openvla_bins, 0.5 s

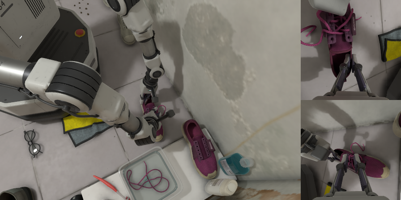R 28 57 860, 22 -30 93, 54 83 13, 17. L -36 6 961, -26 64 72, -94 2 -35, 3. Camera 947, 5 -40 -91

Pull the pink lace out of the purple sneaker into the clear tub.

129 129 133 129 121 200 45 128 128 128 128 128 128 1
